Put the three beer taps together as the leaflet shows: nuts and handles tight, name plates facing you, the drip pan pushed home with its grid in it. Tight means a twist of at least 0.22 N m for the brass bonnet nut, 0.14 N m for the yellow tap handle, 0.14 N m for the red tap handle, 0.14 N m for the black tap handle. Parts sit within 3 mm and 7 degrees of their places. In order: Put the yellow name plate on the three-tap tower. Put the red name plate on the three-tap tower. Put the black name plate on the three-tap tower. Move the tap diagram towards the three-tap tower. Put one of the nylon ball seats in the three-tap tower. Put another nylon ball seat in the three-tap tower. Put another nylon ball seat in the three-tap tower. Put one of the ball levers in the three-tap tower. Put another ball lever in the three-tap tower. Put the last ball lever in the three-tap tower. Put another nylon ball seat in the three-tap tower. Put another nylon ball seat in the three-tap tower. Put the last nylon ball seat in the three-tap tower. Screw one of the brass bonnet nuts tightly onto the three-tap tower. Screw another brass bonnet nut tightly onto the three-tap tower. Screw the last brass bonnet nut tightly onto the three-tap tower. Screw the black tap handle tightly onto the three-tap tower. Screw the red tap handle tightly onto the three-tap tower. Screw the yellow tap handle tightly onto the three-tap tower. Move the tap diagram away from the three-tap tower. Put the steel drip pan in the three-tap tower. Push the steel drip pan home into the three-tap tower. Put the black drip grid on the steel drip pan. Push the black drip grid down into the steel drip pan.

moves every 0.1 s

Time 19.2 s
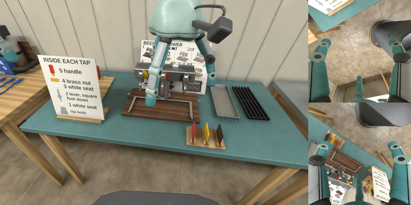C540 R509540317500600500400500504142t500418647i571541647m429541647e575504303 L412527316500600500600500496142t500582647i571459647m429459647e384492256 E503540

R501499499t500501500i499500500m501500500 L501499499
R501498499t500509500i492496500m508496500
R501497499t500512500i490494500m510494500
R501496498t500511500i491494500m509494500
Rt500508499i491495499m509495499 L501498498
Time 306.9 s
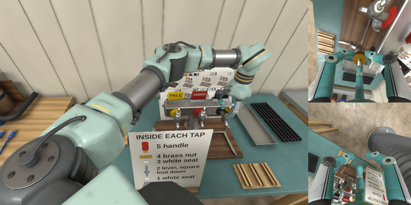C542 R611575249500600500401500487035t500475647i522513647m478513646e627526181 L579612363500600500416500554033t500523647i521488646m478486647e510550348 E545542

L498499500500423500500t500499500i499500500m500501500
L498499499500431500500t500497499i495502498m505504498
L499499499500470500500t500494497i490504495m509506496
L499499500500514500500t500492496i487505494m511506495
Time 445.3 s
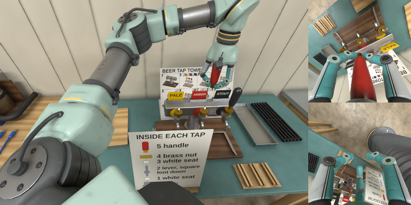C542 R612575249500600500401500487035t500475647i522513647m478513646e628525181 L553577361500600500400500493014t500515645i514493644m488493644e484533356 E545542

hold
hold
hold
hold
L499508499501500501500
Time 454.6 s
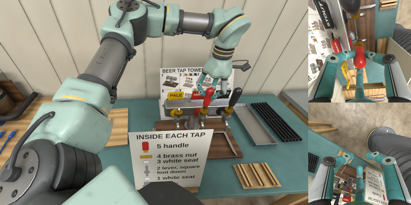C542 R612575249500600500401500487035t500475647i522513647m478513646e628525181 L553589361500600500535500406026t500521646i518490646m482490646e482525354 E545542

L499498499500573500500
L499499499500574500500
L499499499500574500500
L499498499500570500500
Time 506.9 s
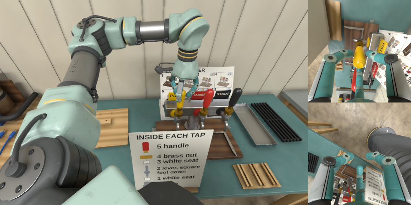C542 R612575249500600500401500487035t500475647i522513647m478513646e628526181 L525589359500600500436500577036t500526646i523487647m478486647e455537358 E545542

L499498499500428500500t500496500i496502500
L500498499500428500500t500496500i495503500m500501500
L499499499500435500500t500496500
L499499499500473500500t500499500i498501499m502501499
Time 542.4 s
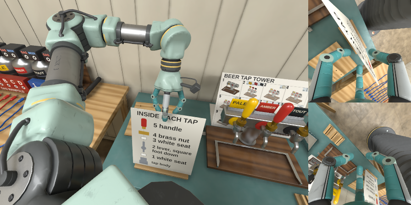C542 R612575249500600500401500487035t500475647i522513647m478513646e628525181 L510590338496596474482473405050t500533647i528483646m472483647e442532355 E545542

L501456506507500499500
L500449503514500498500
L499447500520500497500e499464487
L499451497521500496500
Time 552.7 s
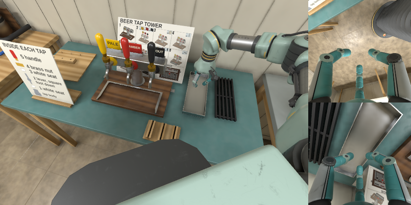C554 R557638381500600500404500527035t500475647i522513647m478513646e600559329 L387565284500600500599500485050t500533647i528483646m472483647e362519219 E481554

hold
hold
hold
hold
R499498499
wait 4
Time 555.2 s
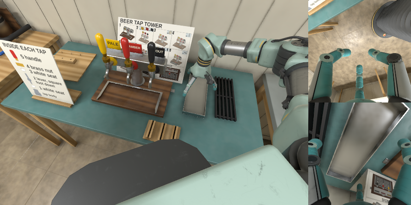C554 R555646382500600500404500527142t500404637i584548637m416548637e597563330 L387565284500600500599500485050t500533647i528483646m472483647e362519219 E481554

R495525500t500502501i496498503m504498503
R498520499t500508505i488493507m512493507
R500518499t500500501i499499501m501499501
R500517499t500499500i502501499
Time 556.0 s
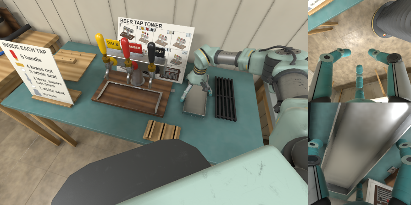C554 R553658382500600500404500526142t500405639i582547639m418547639e593570331 L387565284500600500599500485050t500533647i528483646m472483647e362519219 E481554

Rt500503502i497499502m502499502
Rt500505504i495497504m504498504
Rt500505504
Rt500505503i495497503m506496504
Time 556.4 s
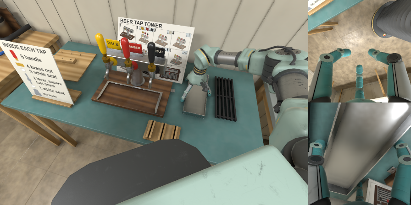C554 R553658382500600500404500526142t500410642i578545642m421546642e593570331 L387565284500600500599500485050t500533647i528483646m472483647e362519219 E481554

Rt500505502i495497503m508496504
Rt500504502i495497503m507496504
hold
Rt500502501i497498502m503498501
R500499499t500503502i497498502m504497501
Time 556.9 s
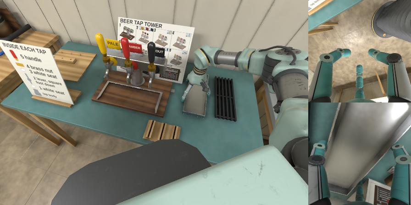C554 R553658382500600500404500526142t500414644i572542646m429541646e593570331 L387565284500600500599500485050t500533647i528483646m472483647e362519219 E481554

Rt500499499i497498501
Rt500498499i499500500m505497501
Ri501501499m505497500
Rm505497500
Rm505497500
Rm505496501
Rm505495501
Ri501500500m505495501
Rt500512505i491494504m507494502
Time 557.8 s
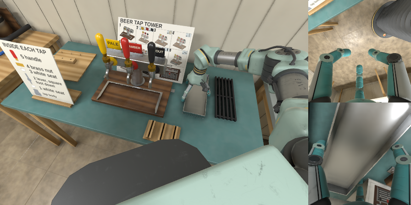C554 R553658382500600500404500526142t500412643i572542645m437538646e593570331 L387565284500600500599500485050t500533647i528483646m472483647e362519219 E481554

Rt500520507i481489506m515490503
Rt500526508i472484506m524484503
Ri479486505m524482503
Ri487486503m518481502
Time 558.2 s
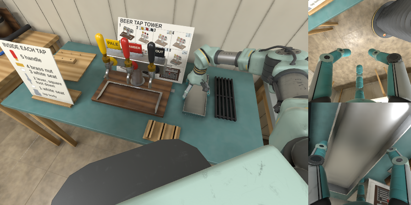C554 R554658383500600500404500526129t500416645i557539650m447538648e593570331 L387565284500600500599500485050t500533647i528483646m472483647e362519219 E481554

Ri493485502m512480501
Ri494485502m510479501
Ri495484502m510478501
Ri496484502m509478501
hold
Rt499526507i497484502m507477501
hold
R500496497500499500500t499526507i499484501m506477500
R499486493500498500500
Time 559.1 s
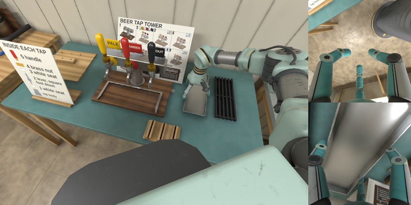C554 R553658383500600500404500526130t500413644i557537650m447537648e593570331 L387565284500600500599500485050t500533647i528483646m472483647e362519219 E481554

R497472487500497500500t499527507i500483501m505476500
R494455479500495500500
R491442470500492500500t499527507i501483500m505477500
R490436465500489500500
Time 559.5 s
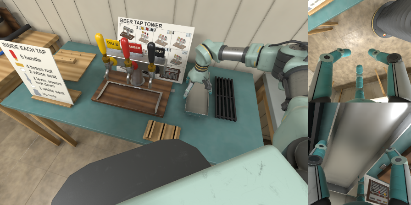C554 R552648377500600500402500522130t500413644i557537650m447536648e598564329 L387565284500600500599500485050t500533647i528483646m472483647e362519219 E481554

R489435463500487500500
R489436463500486499500e516466492
R489436463500486499500t499528508e513466493
R488435463499486499500
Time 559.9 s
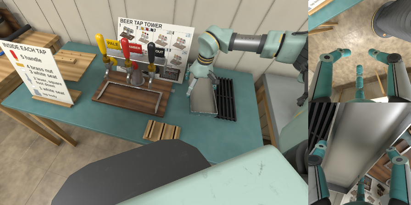C554 R548628366500600501400500508130t500413644i558536650m448536648e605554326 L387565284500600500599500485050t500533647i528483646m472483647e362520219 E481554

R488435463499485500500
R487435463499485500500
R487435463499485500500t499528508i501484501
R486435464499486500500t499528508
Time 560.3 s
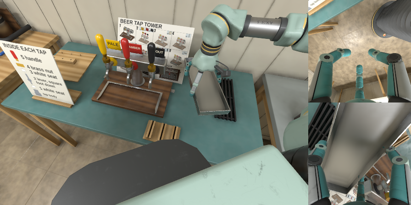C554 R545609355500600500400500492130t500413644i558536650m448536648e608545323 L387565284500600500599500485050t500533647i528483646m472483647e362520219 E481554

R486435465499486500500t499529508
R485435465500485500500t499529508
R484435466500485499500t499529508
R482435465500485499500t499529508
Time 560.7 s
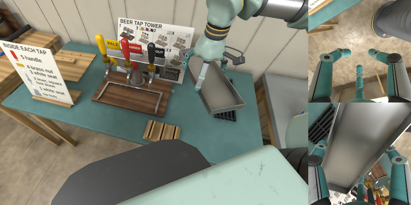C554 R540589344499600501403500476130t500413644i558537650m448536648e607536323 L387565284500600500599500485050t500533647i528483646m472483647e362520219 E481554

R480436466499486499500t499529508e482462505
R478437466499486500500t498529508e479460504
R475438467500486500500t498529508
R470441467500485500500t498529508
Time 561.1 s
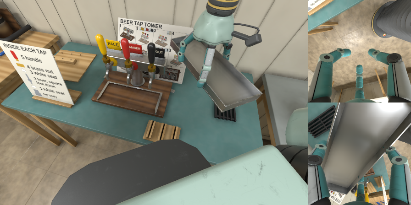C554 R534572335500600500407500463130t500413644i558537650m448536648e602524324 L387565284500600500599500485050t500533647i528483646m472483647e362520219 E481554

R465447468500486500500t498530508
R460458472500487500500t498530508
R456474477500488500500t498530508
R452492483500488500500t498530508
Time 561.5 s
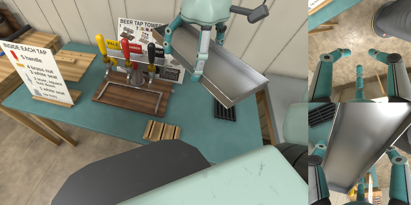C554 R523556326500600500414500450130t500413644i558537650m448536648e590514327 L387565284500600500599500485050t500533647i528483646m472483647e362520220 E481554

R450510490500488500500t498530508
R449528495499487500500t498530508
R450540499500487500500t498530508m505478500
R453549502500486500500t498530508
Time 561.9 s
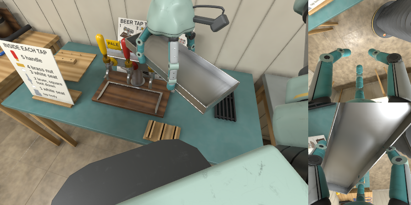C554 R506562323500600500422500437130t500413644i558537650m448536648e574515334 L387565284500600500599500485050t500533647i528483646m472483647e362520219 E481554

R456554504500486500500t498530508
R459557506500486500500t498530508i501485501
R462558506500486501500t498530508
R464559507500486501500t498530508
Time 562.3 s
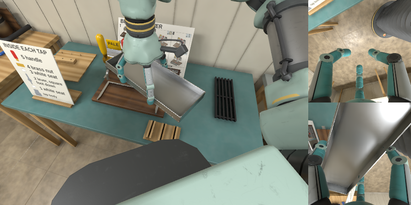C554 R492580324501600499433500426130t500413644i558537650m448536648e560525340 L387565284500600500599500485050t500533647i528483646m472483647e362520219 E481554

R466560507501486501500t498530508
R467561508501486500500t498530508
R467561508501486500500t498530508
R468562508501486500500t498530508
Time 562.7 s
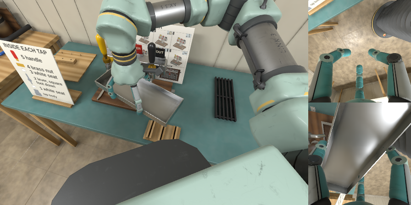C554 R482597326500600500444500417130t500413644i558537650m448536648e549537343 L387565284500600500599500485050t500533647i528483646m472483647e362520219 E481554

R468562507500486501500t498530508
R469562507500486501500t498530508
R470562508501486501500t498530508
R471563508501487500500t498530508
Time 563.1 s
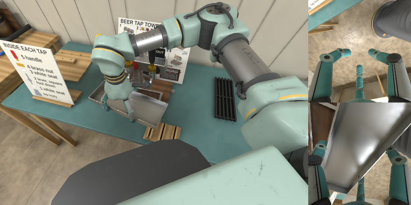C554 R470620329500600499459499409130t500413644i558537650m448536648e538550343 L387565284500600500599500485050t500533647i528483646m472483647e362520219 E481554

R471563508501488500500t498530508
R471562508501490500500t498530508
R474558507501492501500t498530508
R481548505501494501500t498530508
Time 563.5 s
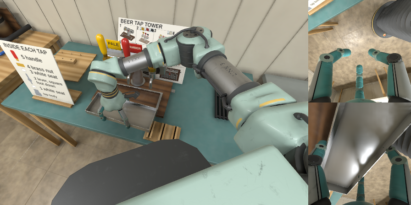C554 R461641332501600499470499405130t500413644i558537650m448536648e528563340 L387565284500600500599500485050t500533647i528483646m472483647e362520219 E481554

R489536503t498530508
R495520502t498530508
Rt498530508
Rt498530508
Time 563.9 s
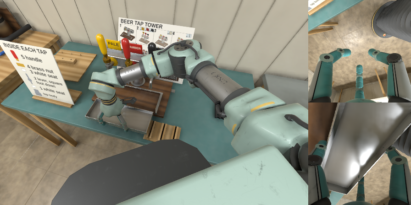C554 R457650333500600499473499404130t500413644i558537650m448536648e524569338 L387565284500600500599500485050t500533647i528483646m472483647e363520219 E481554

Rt498530508
R501497499t498530508
Rt498530508
R501497499501500500500t498530508
R502497503t498530508
R505498511500499499500t498530508
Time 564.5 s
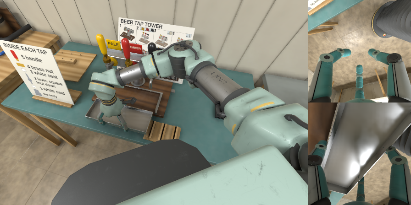C554 R457650333500600500473500404130t500413644i558537650m448536648e524569338 L387565284500600500599500485050t500533647i528483646m472483647e362520219 E481554

R508498521499499499500t498530508
R510498528t498530508
R511498532t498530508
R511498533t498530508
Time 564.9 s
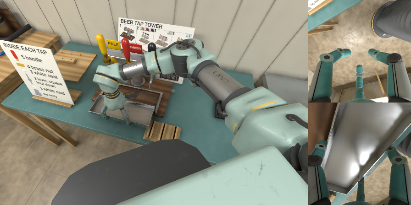C554 R460651342501600499474499403130t500413644i558537650m448536648e526569338 L387565284500600500599500485050t500533647i528483646m472483647e362520219 E481554

R511499532t498530508
R510501527t498530508
R508502520t498530508
Rt498530508
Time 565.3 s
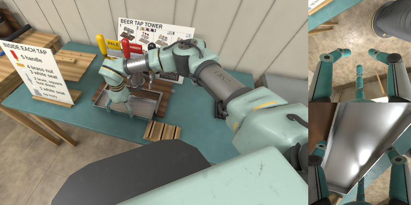C554 R462652350501600498474499403130t500413644i558537650m448536648e527569339 L387565284500600500599500485050t500533647i528483646m472483647e362520219 E481554

Rt498530508
R502498501t498530508
Rt498530508
Rt498530508
Rt498530508
Rt498530508
Rt498530508
Rt498530508
Rt498530508
Rt498530508
Rt498530508
Rt498530508
Rt498530508
R502499499t499526508i500487501m508485501
Rt499510504i500496501m503494501
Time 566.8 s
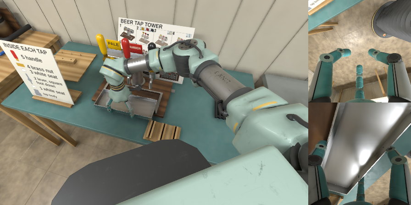C554 R463652351501600499474499403130t500413644i558537650m448537648e528569339 L387565284500600500599500485050t500533647i528483646m472483647e362520219 E481554

Rt500499500i501500500m499500500
Rt500498499i501500500m497500500
Rt500497499i503501500m496500500
Rt500496499i504501499m496501500
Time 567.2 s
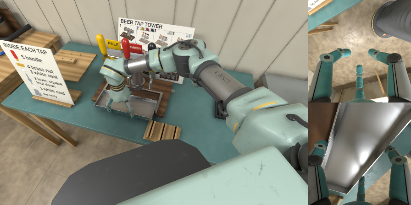C554 R463652351501600499474499403134t500411643i559538650m446538648e528569339 L387565284500600500599500485050t500533647i528483646m472483647e362520219 E481554

R501498500t500494496i514506494m480507496
Rt500497498i515506493m476508493
Rt500500499i513505494m481505494
Rt500503501i508503496
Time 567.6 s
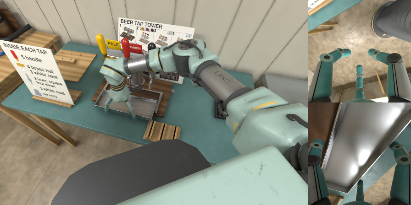C554 R463652352501600499474499403142t500406641i573544644m425545643e527569339 L387565284500600500599500485050t500533647i528483646m472483647e362520219 E481554

Ri504501498
Rt500502501
hold
hold
Rt500501500
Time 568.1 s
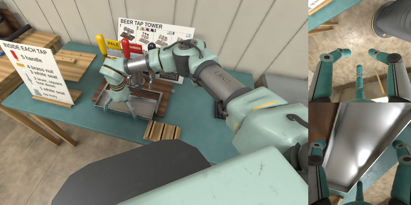C554 R463652352501600499474499403142t500409642i577545642m422545642e527569339 L387565284500600500599500485050t500533647i528483646m472483647e362520219 E481554

R495494501
R487489503i501500500
R483481501
R484477497t500502502i498499502m502498502
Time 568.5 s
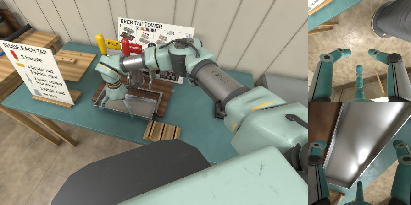C554 R459649352501600499474499403142t500410642i578545642m422545642e524568338 L387565284500600500599500485050t500533647i528483646m472483647e362520219 E481554

R489479481t500511505i490495505m510494505
R493486465t500512504i488493504m511494504
R496493448t500511503i488493503m510494503
R497497438501500501500i490494501m510494501
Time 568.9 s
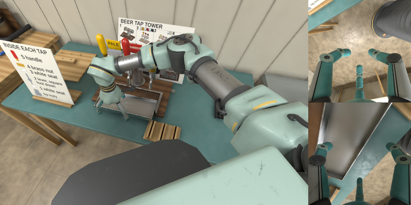C554 R456645342501600499474500403137t500423647i565538647m433538647e523565338 L387565284500600500599500485050t500533647i528483646m472483647e362520219 E481554

R498500438i491495500m510494500
R498503444t500502500i496498500m504498500
R499512460t500507500i497498500m504498500
R501521478t500504500i498499500m502499500
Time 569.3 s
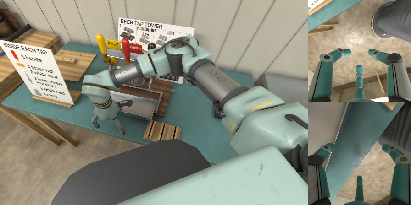C554 R455647325500600500474500403123t500428647i559534647m441534647e522567338 L387565284500600500599500485050t500533647i528483646m472483647e362520220 E481554

R504522498t500505501i490494501m511494501
R507515514t500503500i499499500m501499500
R509507524t500504500
R510502529500501501500t500502499
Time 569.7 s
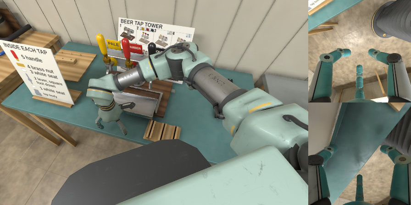C554 R457652329500600500474500403114t500434647i556532647m444532647e523570337 L387565284500600500599500485050t500533647i528483646m472483647e362520220 E481554

R510500530
R510499530t500499499
R509499526
R507499521
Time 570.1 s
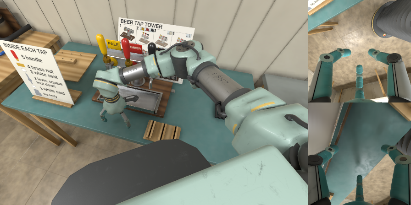C554 R459652337500600500473500404115t500435647i557533647m443533647e526570338 L387565284500600500599500485050t500533647i528483646m472483647e362520220 E481554

R505499516t500497499
R505499513
R504498509
R503498504t500498500
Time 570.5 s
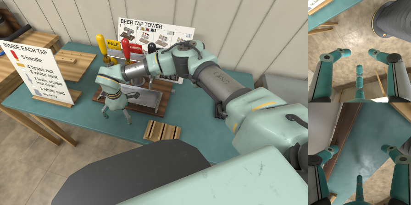C554 R460652342500600500473499404114t500436646i557533647m443533647e527570339 L387565284500600500599500485050t500533647i528483646m472483647e362520219 E481554

R501496497
R498494490t500494500
R498493488t500494499
hold
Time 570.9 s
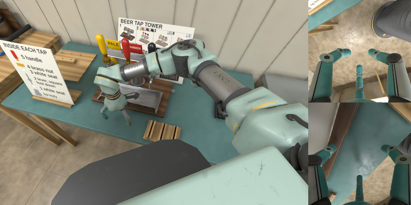C554 R459651340500600500473500404118t500431646i557533647m443533647e527569339 L387565284500600500599500485050t500533647i528483646m472483647e362520219 E481554

R500497494t500501500
Rt500503501
hold
hold
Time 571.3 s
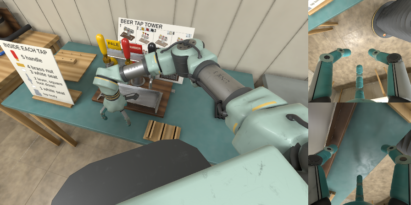C554 R459651339500600500473500404116t500433647i557533647m443533647e527569339 L387565284500600500599500485050t500533647i528483646m472483647e362520219 E481554

R514494496500502500500t500494500i507504500m494504500
R527488494500506500500t500485500i514508500m486508500
R546482493500511500500t500480496i518511496m482511496
R558479493500516500500t500486496
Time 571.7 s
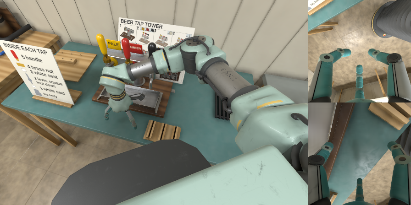C554 R468648337500600500467500406142t500419646i572542646m428542645e533567341 L387566284501600500599499485050t500533647i528483646m472483647e363520219 E481554

R567478497500520500500t500488495e563485509
R569478498500522500500
R570479501500522499500t500499500
R570480503500522499500
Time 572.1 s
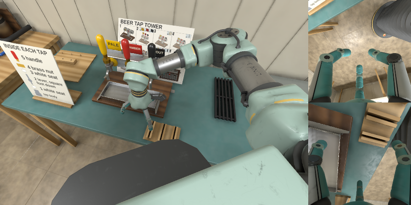C554 R489642337500600500446500416142t500411643i576544643m424544643e554563343 L387566284500600500599500485050t500533647i528483646m472483647e362520219 E481554

R570481506500522500500
R571482507499522500500
R571484509499522500500
R571485511499522500500
